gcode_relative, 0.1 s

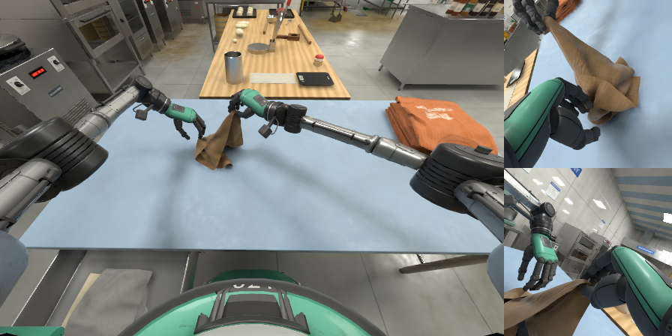R 618 62 990, 39 62 -68, 47 50 73, 0, tips 16 44 122, 21 56 125, 4 55 124, -12 52 122, -28 54 110. L 619 232 879, -1 -6 -100, -12 99 -6, 32, tips 15 -23 124, 21 -70 125, 4 -70 125, -13 -71 122, -28 -73 110. Base. Head 0 48. Camera 113 0 1334, 61 0 -80, 0 -100 0

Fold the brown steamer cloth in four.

T1 G91 G1 X4.6 Y-0.7 Z3.2 A0.2 B0.2 C1.2 S0.0
T2 G91 G1 X-2.4 Y-1.4 Z2.4 A-0.2 B0.0 C-1.1 S32.7
